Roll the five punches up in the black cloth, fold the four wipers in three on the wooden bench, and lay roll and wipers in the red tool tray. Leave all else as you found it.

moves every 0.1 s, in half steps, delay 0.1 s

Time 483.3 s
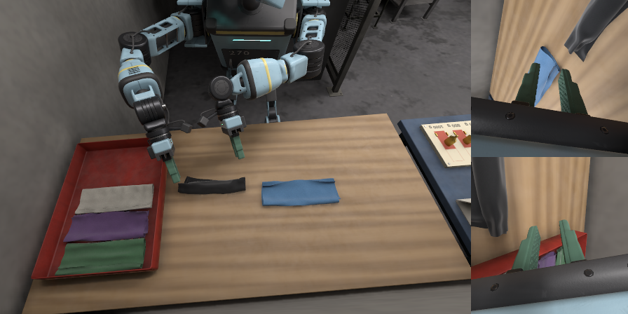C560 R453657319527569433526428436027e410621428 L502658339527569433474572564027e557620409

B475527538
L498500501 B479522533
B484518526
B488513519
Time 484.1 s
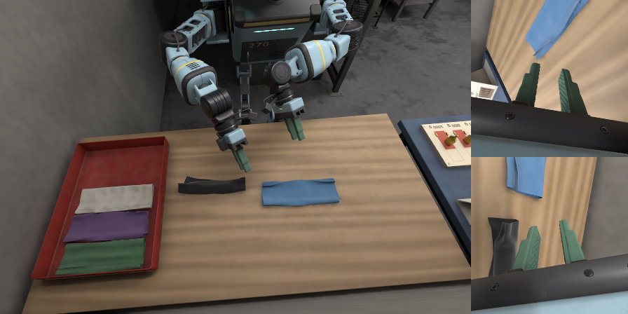C560 R500657326537569438536428441027e441621426 L546658354537569438464572559027e589620432

hold
hold
R515502499500506500473 L519502489500506500473
R528506494497512499500 L538506475497512499500
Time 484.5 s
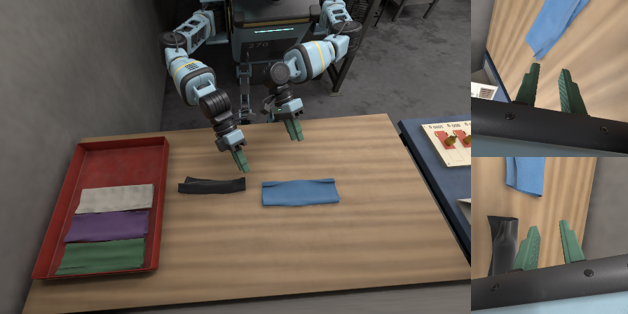C560 R500657326537569438536428441027e441621426 L546658354537569438464572559027e589620431

R542512493497516499500 L559512463497516499500
R550516490497520499500 L566518454497522499500
R547522489497524499500 L564522449497524499500
R543526489497524499500 L558526449497522499500
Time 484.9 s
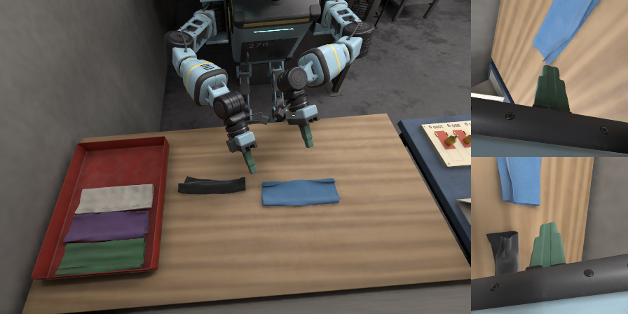C560 R508659324530568433528427438000e448619424 L557661346529568433472573562000e601622431

R536530489497522499500 L549530448497522499500
R529534487498522501500 L542532446497522499500
R525538487500522500500 L536536446498522501500
R522542485500522500500 L531542446500522500500
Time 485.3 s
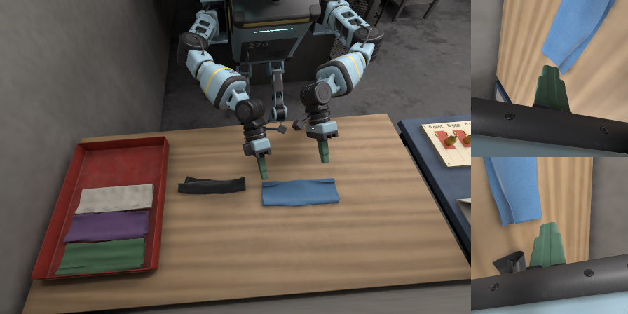C560 R516666322518567428517426435000e459620422 L568667335518567428484574565000e610627431

R519546487500520500500 L524544451500520500500
R515542488500516500500 L516542456500516500500
R509536490500514500500 L511536466500512500500
R506526493500510500500 L506526476498510501500
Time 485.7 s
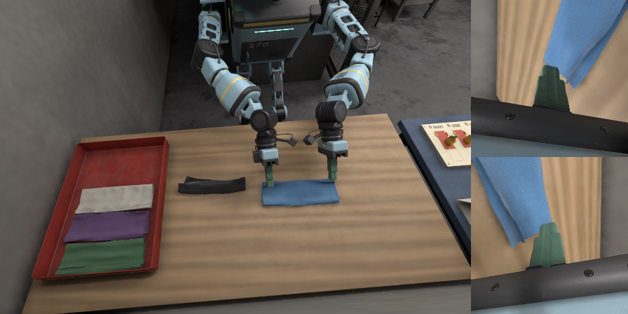C560 R520675319507567426507426433000e471626420 L574677324507567426493574567000e609634430

R503514497 L502512489
L500504496
hold
hold
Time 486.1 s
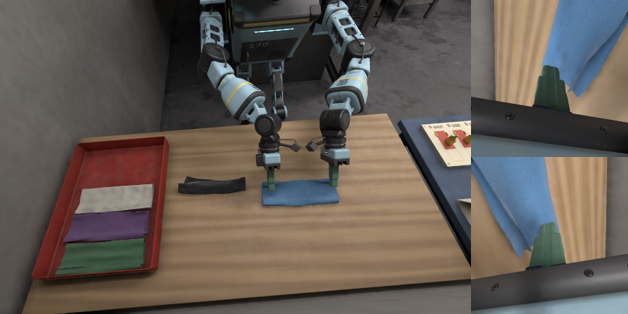C560 R521679318504567426504426433000e475629420 L575680320504567426496575567000e607637430

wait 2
R497500499 L498500501
hold
L497500499
hold
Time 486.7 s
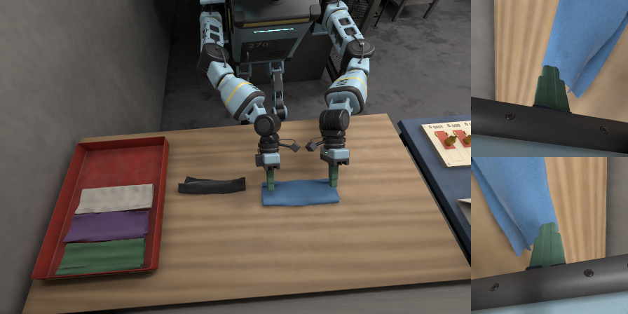C560 R521679318504567426504426433000e474629420 L574680320504567426496575567000e606637430

hold
hold
R500506500 L500504500
R500512500 L500510500
R499518498 L499518498
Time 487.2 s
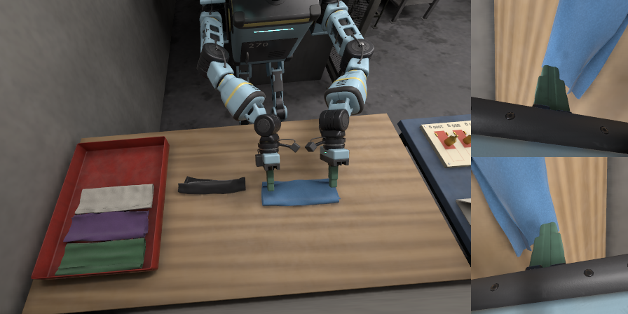C560 R521679318504567426504426433000e474629420 L574681320504567426496575567000e606638430

R501520497498498501500 L499522498500498500500
R501522497 L501524497
R499522498500498500500 L501522497500498500500
R499516498 L502516499
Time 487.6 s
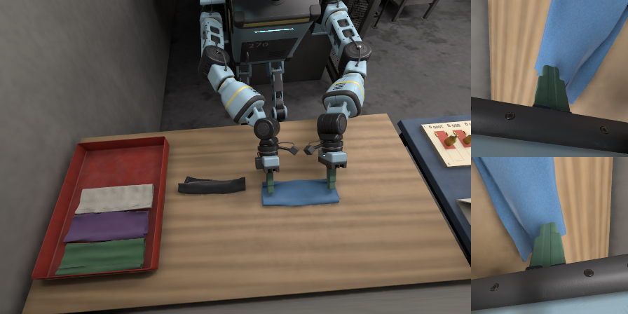C560 R521684317505567426505425434000e475632420 L574685320505567426495575567000e604640430

R500510500 L500510500
L500506500
R500504500
L499504498502498499500
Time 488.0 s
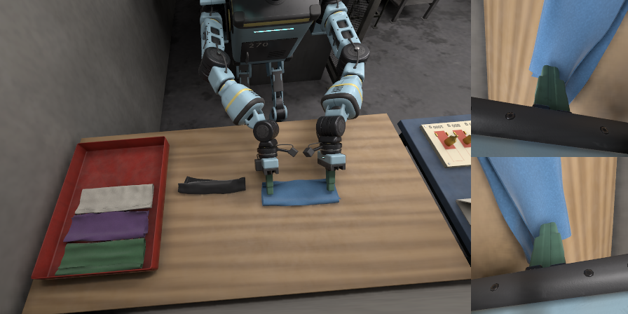C560 R521686317505567426505425434000e475633420 L574687320505567425495575566000e604641430

hold
hold
R499504515 L499504515
R498504535 L498504535
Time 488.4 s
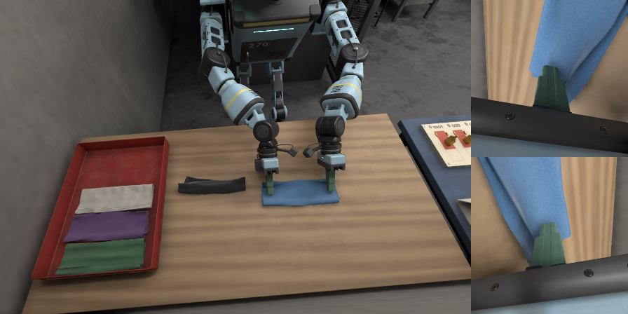C560 R521686317505566425505425434000e475633420 L574687320506567426495574567000e603641430

R494504553e452462503 L497504555
R494504566e449458506 L495504568
R495506572e447462507 L495504574
R495506572 L495504574
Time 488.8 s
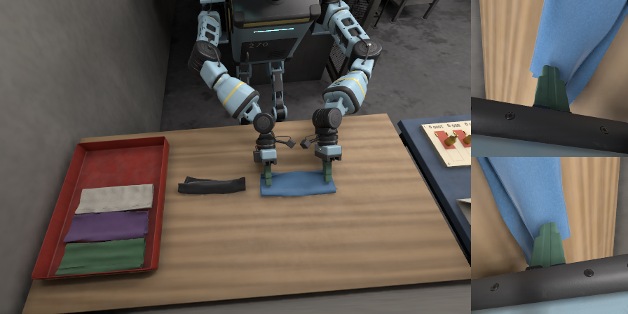C560 R520686327505566425505425434000e466626420 L573687330506566426495575566000e616639432

R492506571 L495504572
R493506573 L495504572
R495504572 L495504572
R495504572e470480511 L495504572e536490517
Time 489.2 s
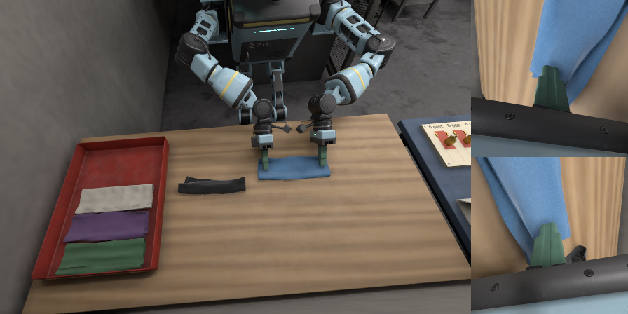C560 R519686343505566425505425434000e456620422 L572687346506566425495575566000e627637436

R495506572e474480510 L495504572e533490515
R495506572e476484509 L495504574e528494513
R495506572e474490510 L495504574e526496514
R492504571504500499500e476492509 L495504572
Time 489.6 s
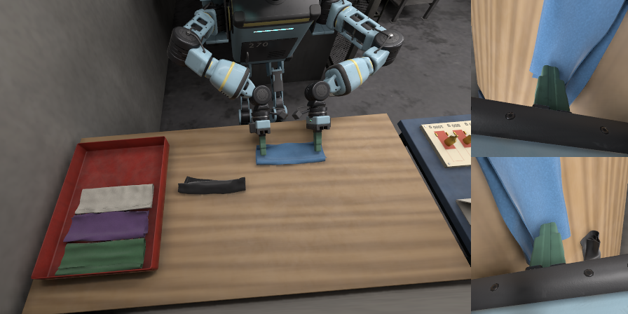C560 R518686358505566425505425434000e450617424 L571687362506566425495575566000e634635439

R495504572e484488508 L495504572
R495506572 L495504574
R495504572 L497504573
R494504570 L495504572
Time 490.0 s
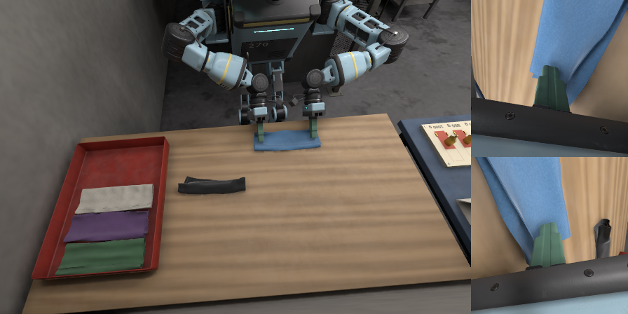C560 R517686374506566425505425434000e446614426 L570687378506566425495575566000e639635441

R494504564 L494504566
R495504555e501496502 L495504557
R495504544e501492502 L497504544
R497504533 L499504532
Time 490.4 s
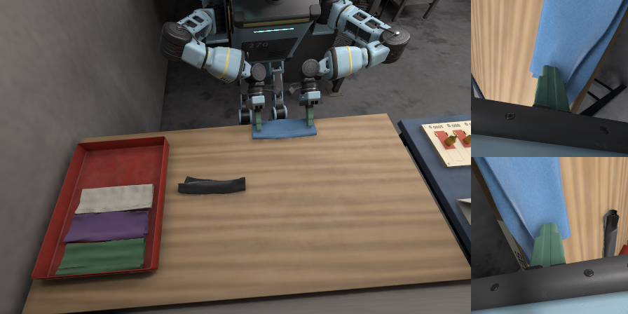C560 R515686387506566425505425434000e444614427 L569687391506566425495575566000e640636442

R498504518 L501504519
hold
R501504502
hold
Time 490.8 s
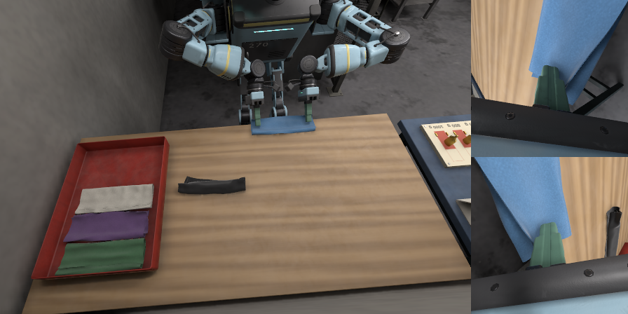C560 R515686392506566425505425434000e444613427 L568687396506566425495575566000e641636442

hold
L500502500
R500494500 L500492500
R500482500 L500482500e500482500
R500468500500500500500 L499468503e503474501
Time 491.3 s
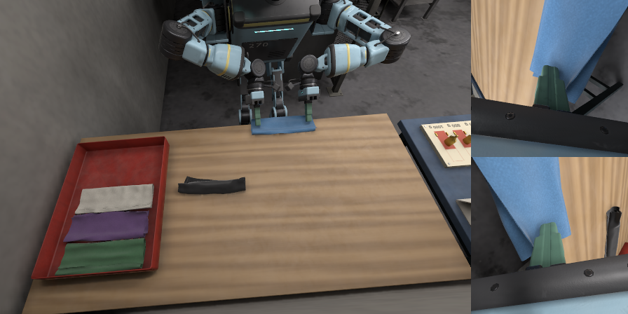C560 R515685392506567426505426433000e444613427 L568686396506567426495574567000e641636442

R500460504498500501500 L499460509497502499500
R498466518492500501500 L499466520491500499500
R498474530487500499500 L498478530487500499500
R498488535482500498500e516494496 L497490537482500498500
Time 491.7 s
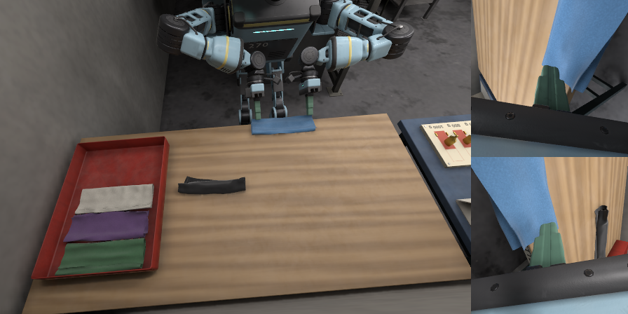C560 R515677394506564423505423436000e443609429 L568678399506563423495577563000e641631443

R498498535478500499500 L497498537480500499500
R498502529483500500500 L498502529483500500500
R499504520489500498500 L499504520487500500500
hold
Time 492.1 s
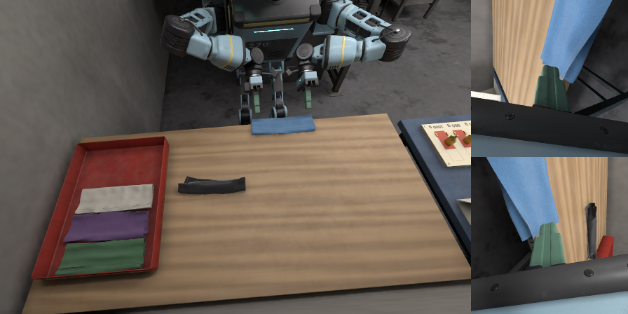C560 R514677401506553415504415447000e447609428 L568678406506553415496585553000e639633442

hold
R500500500
L500500500
R500502500500500500540 L500500500500500500540
R500506500500500500540 L500506500500500500540
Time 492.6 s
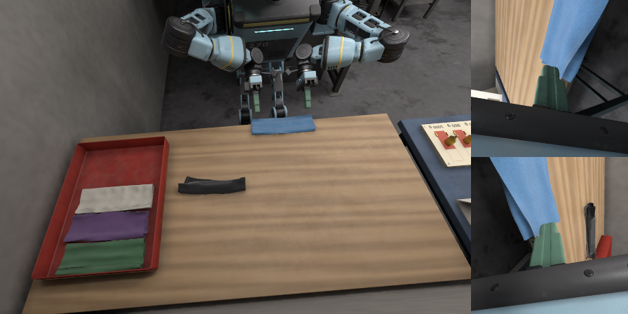C560 R514677402507552415504414449000e448610427 L568678407506551414496586551000e639634441

R500510500500500500540 L500512500500500500540
R499516503500500500540 L501518502500500500540e490498497
R499520503500500500540 L499520503500500500540e490494495
R499522503500500500534 L499520503500500500534e490494495
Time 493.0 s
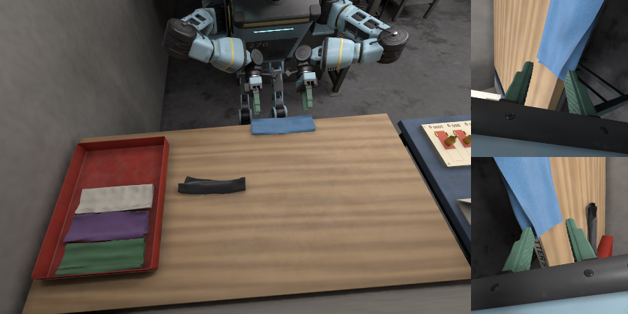C560 R514679402507552415504414449050e449612426 L568680407506551414496586551051e638634441

R501520502 L501522502e494496496
R501516502 L501516502
R501510502 L501510502
R500506500
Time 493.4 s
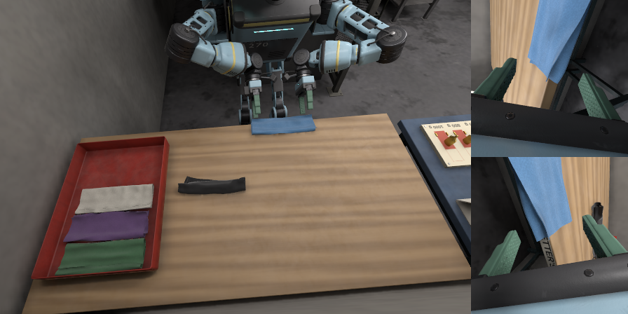C560 R514683403507552415504414449084e450615425 L567684407506551414496586551085e636634440

R500502500 L500502500
hold
hold
R500508489 L500508489
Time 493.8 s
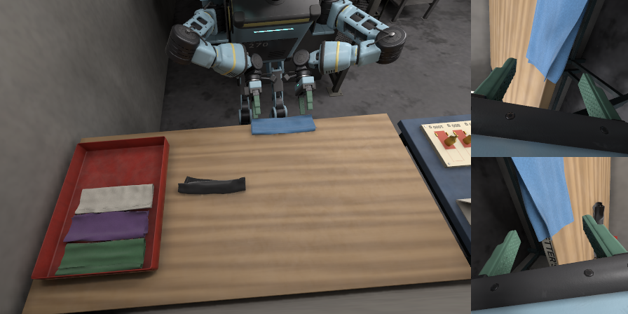C560 R514684403507552415504414449084e450615425 L568685407506551414496586551085e636634440

R501514478 L501514480
R501516474 L504516475
R502516478 L502514476
R501510487 L501510485
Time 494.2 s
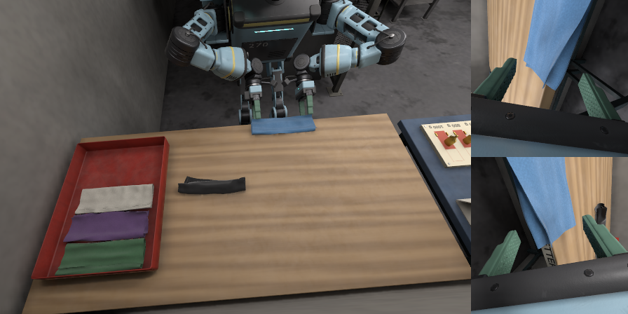C560 R515687398506552415504414449084e450617424 L568688403506551414496586551085e637635440

hold
hold
hold
hold
R500500500500500500460 L500500500500500500460
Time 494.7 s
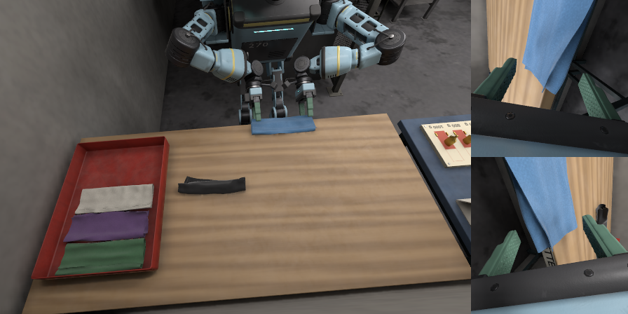C560 R515687397507552415504414449084e450618424 L568689402506551414496586551085e637636440

R500500500500500500460 L500500500500500500460
R500500500500500500460 L500500500500500500460
R500500500500500500460
R500500500500500500460
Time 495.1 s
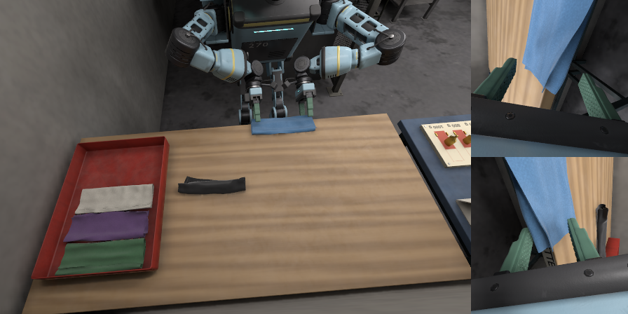C560 R515687397507552415504414449040e450618424 L568689402506551414496586551081e637636440

R500500500500500500467 L500500500500500500460
L500500500500500500460
L500500500500500500460
L500500500500500500470
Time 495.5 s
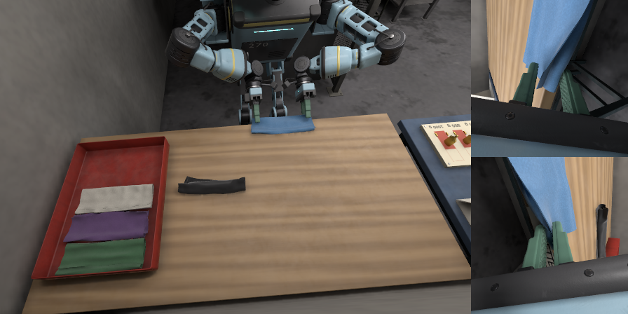C560 R515687397507552415504414449010e450618424 L568689402506551414496586551023e637636440

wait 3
L501504502502500499500
hold
hold
R501486497e501484504 L501490497
